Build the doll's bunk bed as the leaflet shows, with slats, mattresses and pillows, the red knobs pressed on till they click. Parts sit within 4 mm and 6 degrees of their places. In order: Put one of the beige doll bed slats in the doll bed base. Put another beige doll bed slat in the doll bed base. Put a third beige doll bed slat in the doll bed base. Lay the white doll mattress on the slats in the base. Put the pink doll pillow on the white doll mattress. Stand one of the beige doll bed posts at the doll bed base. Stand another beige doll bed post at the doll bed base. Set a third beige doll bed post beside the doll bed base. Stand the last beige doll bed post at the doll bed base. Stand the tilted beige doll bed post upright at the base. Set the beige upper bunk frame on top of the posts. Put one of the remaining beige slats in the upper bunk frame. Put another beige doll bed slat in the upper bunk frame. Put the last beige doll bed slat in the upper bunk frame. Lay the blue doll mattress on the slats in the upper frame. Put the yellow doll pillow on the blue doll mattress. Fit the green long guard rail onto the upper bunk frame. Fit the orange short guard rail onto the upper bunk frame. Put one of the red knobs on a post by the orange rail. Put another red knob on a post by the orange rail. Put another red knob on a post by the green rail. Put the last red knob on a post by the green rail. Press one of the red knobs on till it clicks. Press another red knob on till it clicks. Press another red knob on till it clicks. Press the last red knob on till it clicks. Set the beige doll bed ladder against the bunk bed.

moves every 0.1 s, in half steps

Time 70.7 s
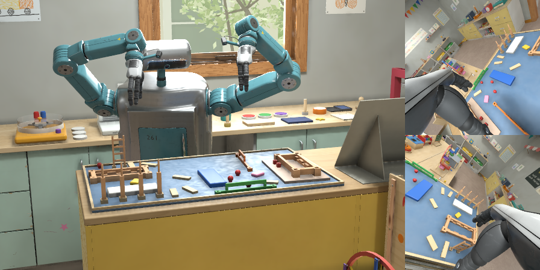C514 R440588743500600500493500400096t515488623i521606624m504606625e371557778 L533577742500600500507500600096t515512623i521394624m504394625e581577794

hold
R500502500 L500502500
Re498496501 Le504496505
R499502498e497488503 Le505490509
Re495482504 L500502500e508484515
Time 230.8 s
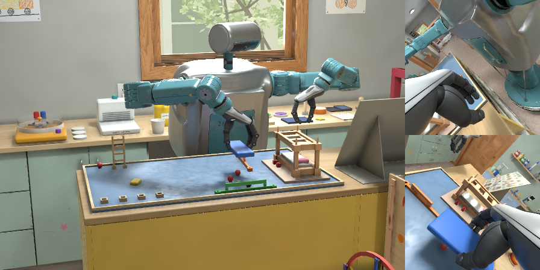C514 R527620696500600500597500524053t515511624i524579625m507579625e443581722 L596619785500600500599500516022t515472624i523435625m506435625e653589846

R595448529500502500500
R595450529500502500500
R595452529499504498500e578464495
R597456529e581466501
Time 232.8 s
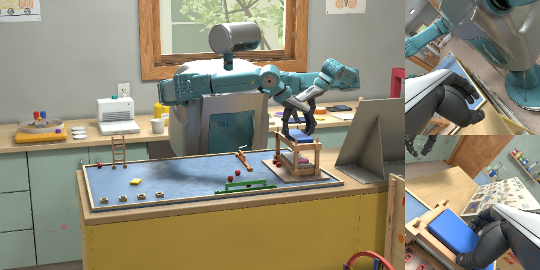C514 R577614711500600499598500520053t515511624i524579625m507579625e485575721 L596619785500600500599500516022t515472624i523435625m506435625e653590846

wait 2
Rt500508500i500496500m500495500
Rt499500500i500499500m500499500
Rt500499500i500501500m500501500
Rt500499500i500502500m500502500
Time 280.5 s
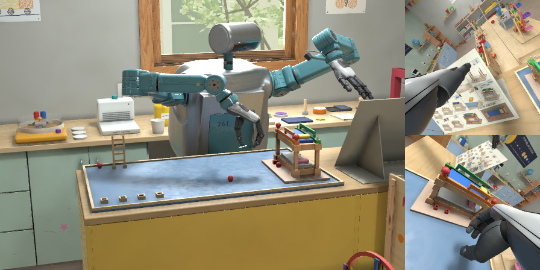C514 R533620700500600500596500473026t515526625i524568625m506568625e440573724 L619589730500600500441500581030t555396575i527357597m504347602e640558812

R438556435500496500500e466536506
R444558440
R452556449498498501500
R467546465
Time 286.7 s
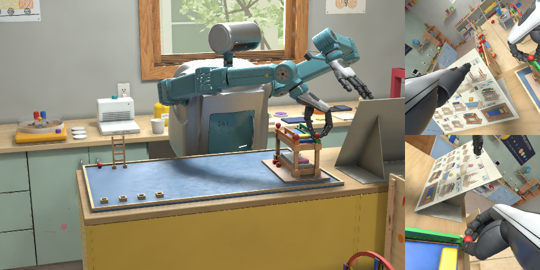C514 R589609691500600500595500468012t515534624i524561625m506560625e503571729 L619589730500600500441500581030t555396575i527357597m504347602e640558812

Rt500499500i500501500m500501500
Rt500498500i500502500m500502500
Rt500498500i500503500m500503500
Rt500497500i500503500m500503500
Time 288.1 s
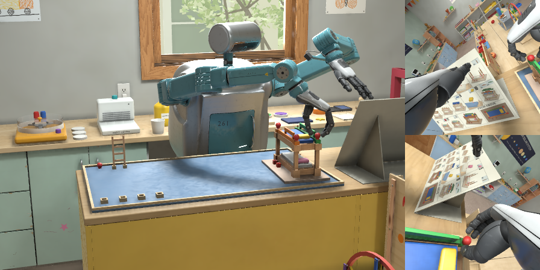C514 R589608691500600500595500468025t515527624i524566625m507567625e503571730 L619589730500600500441500581030t555396575i527357597m504347602e640558812

R478468509500498500500
R450456522500494500500
R424454532500490500500t500499500i500501500m500501500
R407462539500488500500
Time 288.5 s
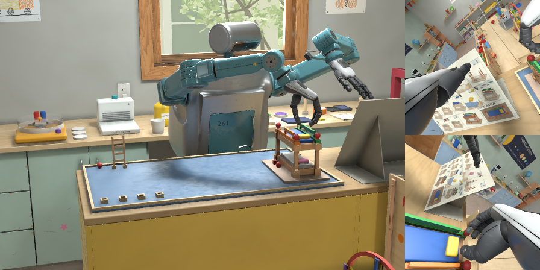C514 R578599696500600499596500472025t515527624i524567625m507567625e491565726 L619589730500600500441500581030t555396575i527357597m504347602e640558812

R398474542502486499500
R392480541503486500500i500501500
R391484540501486502500e390492496
R391486540501486502500e394498503
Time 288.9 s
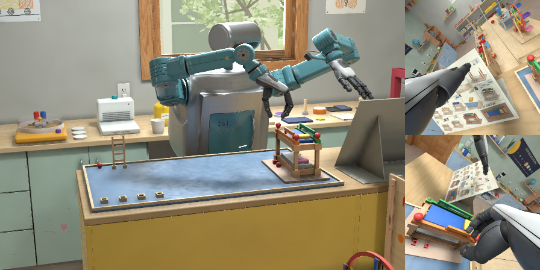C514 R555595705500600499598499482026t515526624i524568625m507568625e466563723 L619589730500600500441500581030t555396575i527357597m504347602e640558812

R390490538501486502500e392506510
R390494535501486502500e396514515
R392494534503486500500e402518519
R390496533504484502500e403522526
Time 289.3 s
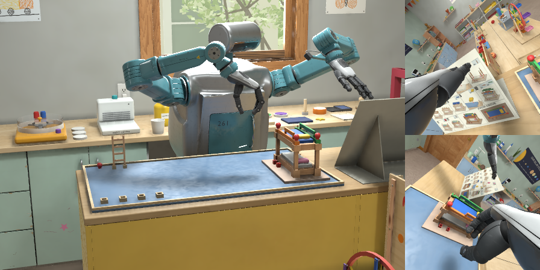C514 R532593712501600499600499492027t515526624i524568625m507568625e443565726 L619589730500600500441500581030t555396575i527357597m504347602e640558812

R389498528503484503500
R389500526501486502500
R389498528501486502500
R388500527501486502500
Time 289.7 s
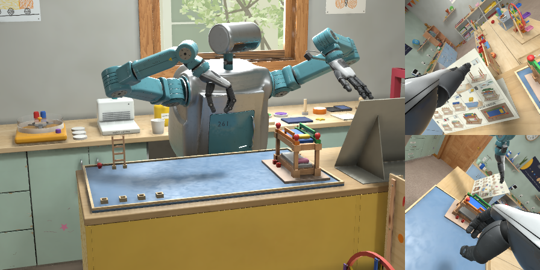C514 R509593718501600499600499502027t515526624i524568625m507568625e424572733 L619589730500600500441500581030t555396575i527357597m504347602e640558812

R389500523501486502500
R390502520501486502500
R387502520501486502500
R385504518501484502500
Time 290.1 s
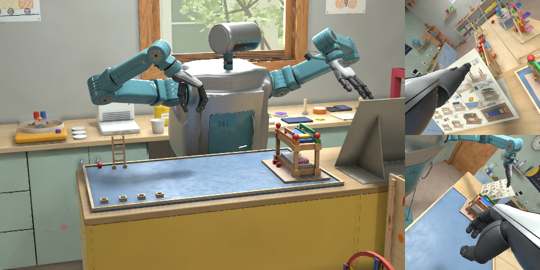C514 R485594723501600499599499512027t515526624i524568625m507568625e409580745 L619589730500600500441500581030t555396575i527357597m504347602e640558812

R386504515501484502500
R387506514503486503500
R386508513503486503500
R386510510501486502500
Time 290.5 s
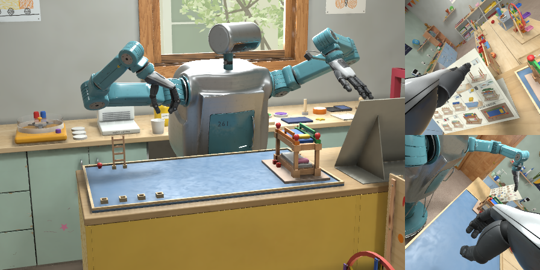C514 R462595726500600500598500522027t515526624i524568625m507568625e400587758 L619589730500600500441500581030t555396575i527357597m504347602e640558812

R385512508501486502500
R386514507501486502500
R402514506500488503500e487520530
R429512504500490503500
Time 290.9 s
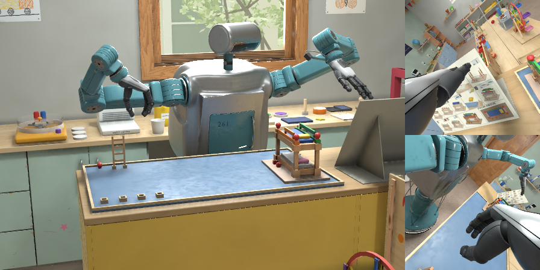C514 R440598728500600499595500531027t515526624i524568625m507568625e396591767 L619589730500600500441500581030t555396575i527357597m504347602e640558812

R449510500
R456510499501494502500e493486522 Le500498500
R457510500500494500500e491472532
R453514501500494500500e491464538
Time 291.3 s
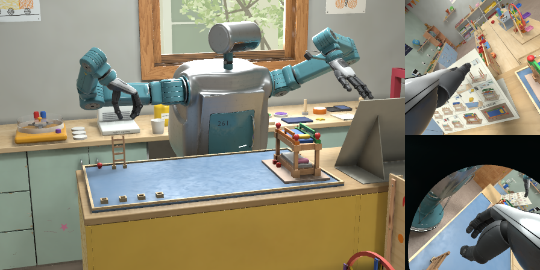C514 R431600728501600500594499535027t515526624i524568625m507568625e394590772 L619589730500600500441500581030t555396575i527357597m504347602e640558812

R433522500500492500500e492460542
R416530499500490503500e496450541
R411542499500490503500e499456533
R414558499498490501500e500474518
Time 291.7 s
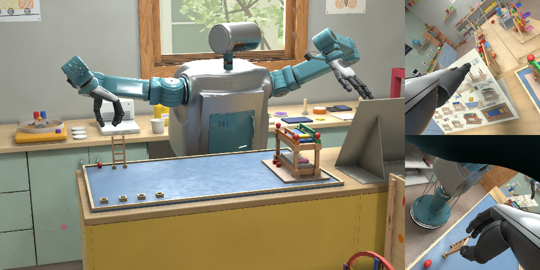C514 R414607728500600500591500541027t515526624i524568625m507568625e393580780 L619589730500600500441500581030t555396575i527357597m504347602e640558812

R432578498500492500500e500480516
R457594500501494502500e501486510
R480600502
R494598500
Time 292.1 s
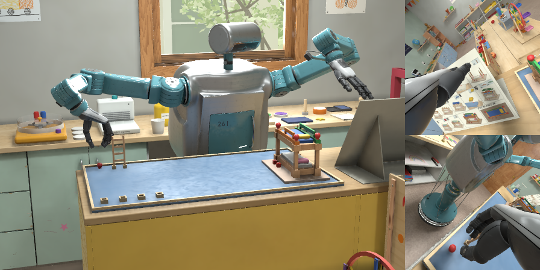C514 R406627728500600501590499544027t515526624i524568625m507568625e393578782 L619589730500600500441500581030t555396575i527357597m504347602e640558812

R499578498498500501500
R500550500
R501524502
hold
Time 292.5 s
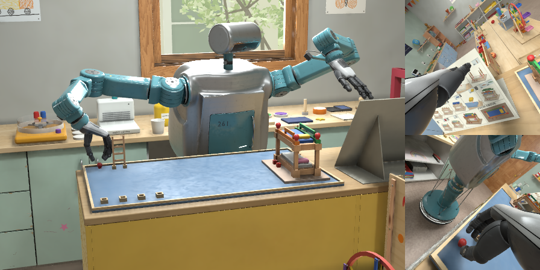C514 R406636727500600500590500544027t515526624i524568625m507568625e393579781 L619589730500600500441500581030t555396575i527357597m504347602e640558812

R500502500
hold
hold
R502512499
R503524500499500498500
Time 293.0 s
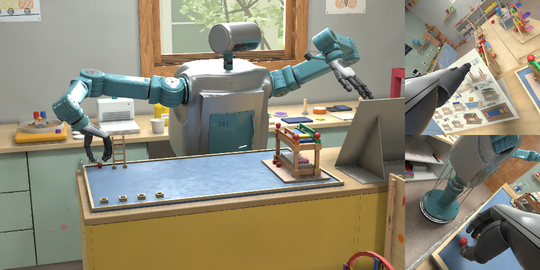C514 R406638727500600500590500544027t515526624i524568625m507568625e393579781 L619589730500600500441500581030t555396575i527357597m504347602e640558812

R503526500
R500520500t500502500i500498500m500497500
R500512500t500504500i500496500m500495500
Ri500496500m500495500
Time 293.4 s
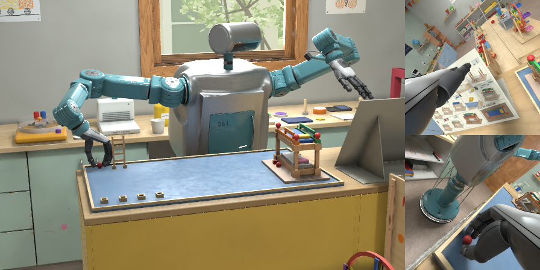C514 R406642727500600499590500544021t515529624i524566625m507565625e393580781 L619589730500600500441500581030t555396575i527357597m504347602e640558812

Rt500504500i500496500m500495500
Rt500503500i500496500m500495500
R500500500t500503500i500496500m500495500
Rt500503500i500496500m500495500
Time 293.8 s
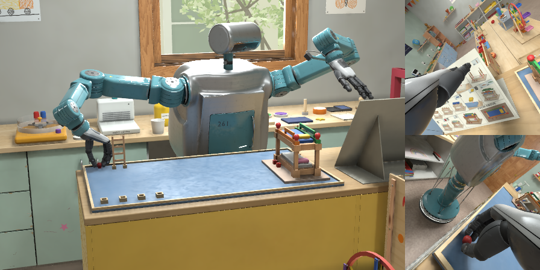C514 R406642727500600499590500544014t515532624i524561625m507559626e393580781 L619589730500600500441500581030t555396575i527357597m504347602e640558812

Rt500499500i500495500m500499500
Rt500502499i500499500m500498499
Rt501507498i499498499m500497498
Rt501510497m500496498
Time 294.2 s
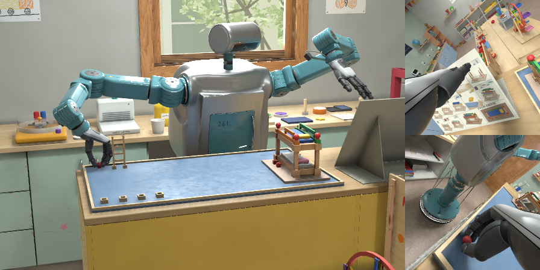C514 R406642727500600499590500544013t515531624i524560626m507558625e393580781 L619589730500600500441500581030t555396575i527357597m504347602e640558812

Rt501508498m500497499
R500492500i500497499
R500476500
R500452500i499496499
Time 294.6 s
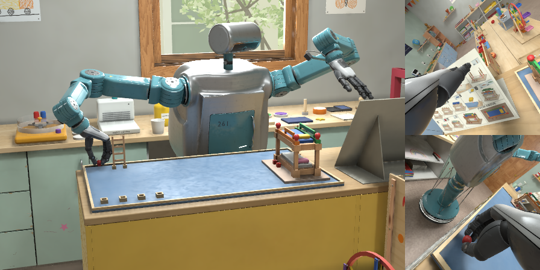C514 R406639727500600499590500544012t515533624i524560625m507558626e393580781 L619589730500600500441500581030t555396575i527357597m504347602e640558812

R500426500m499496498
R500408500t500507498
R500400500t501508498
R512406505t501509497i500495498m500496498
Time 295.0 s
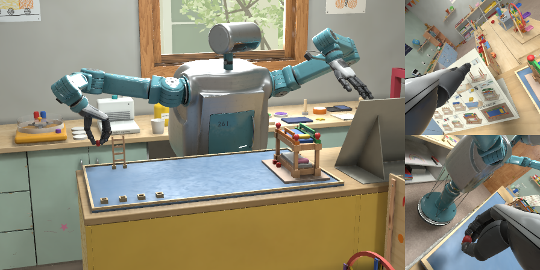C514 R406619727500600499590500544011t515533624i523560625m506558625e393578782 L619589730500600500441500581030t555396575i527357597m504347602e640558812

R533420511
R561436518
R588452524501502502500
R603464526
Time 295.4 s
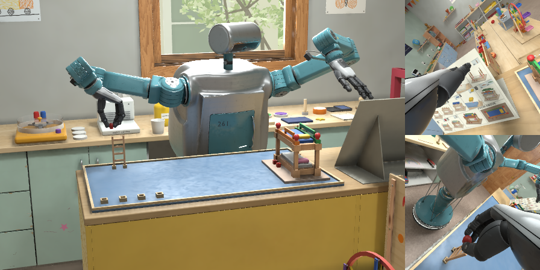C514 R421607732499600499590501544011t515533623i524560625m506557625e393575784 L619589730500600500441500581030t555396575i527357597m504347602e640558812

R612474527
R613480526502502499500
R613484523
R615488522502502499500
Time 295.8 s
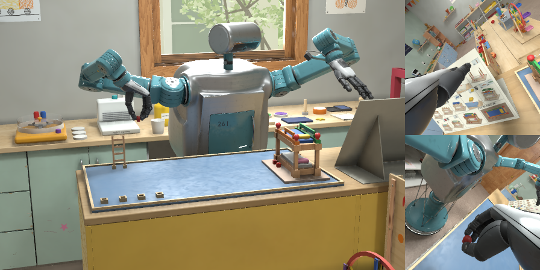C514 R444602737498600500590502543011t515533623i524560625m506557625e394575783 L619589730500600500441500581030t555396575i527357597m504347602e640558812

R615492519500502500500
R615494519500502500500
R615494516
R614496512500502497500
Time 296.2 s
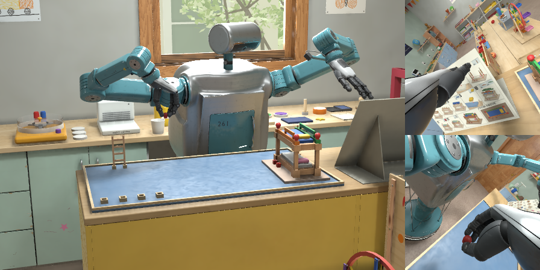C514 R468601740496600499591504542011t515533623i524560625m506557625e396581767 L619589730500600500441500581030t555396575i527357597m504347602e640558812

R611498509502504499500e572586354
R610498507e592566366
R613496510
R614498509502502499500
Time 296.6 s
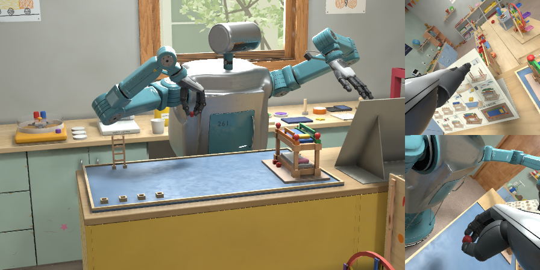C514 R491600742496600500591504541011t515533623i524560625m506557625e415596738 L619589730500600500441500581030t555396575i527357597m504347602e640558812

R616498505500502500500
R616500502500502500500
R615500500
R615502497502502499500
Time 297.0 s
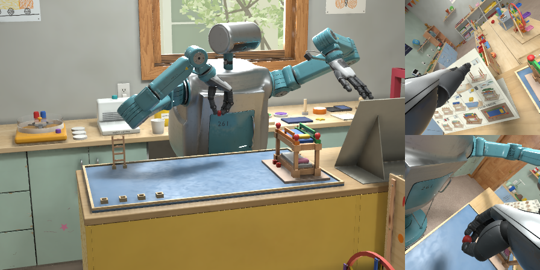C514 R515600742494600500592505540011t515533623i524560625m506557625e440596722 L619589730500600500441500581030t555396575i527357597m504347602e640558812

R615502495500502500500
R617502493
R615502492499502498500
R615504489
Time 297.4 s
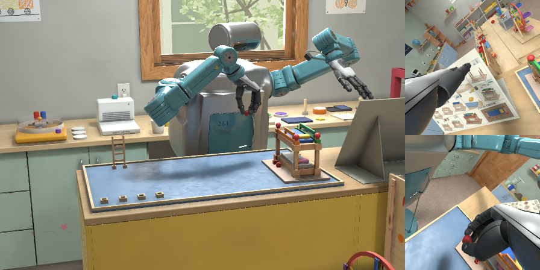C514 R540600741493600500592506538011t515533623i524560625m506557625e463593717 L619589730500600500441500581030t555396575i527357597m504347602e640558812

R616506486500502500500e593482503
R616506483500502500500e590480509
R616508480
R612510479500502500500
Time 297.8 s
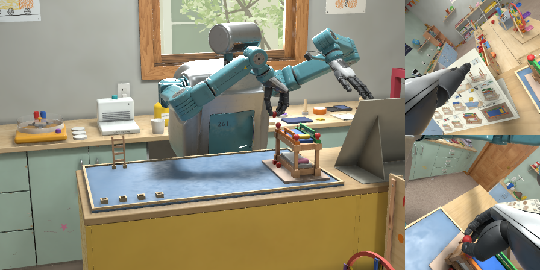C514 R564601738492600501592507538011t515533623i524560625m506557625e484589719 L619589730500600500441500581030t555396575i527357597m504347602e640558812

R606512478500504500500
R589516480
R561518484
R533516489
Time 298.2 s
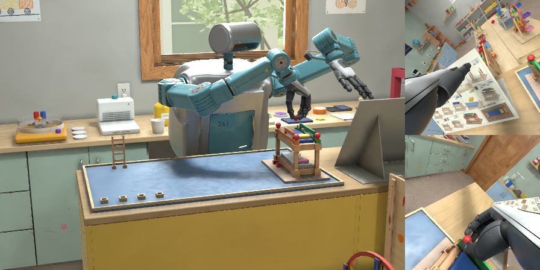C514 R580604735491600501593508536011t515533623i524560625m506557625e499586724 L619589730500600500441500581030t555396575i527357597m504347602e640558812

R512510492t500509498i498494498m500497499
hold
R500502497
hold
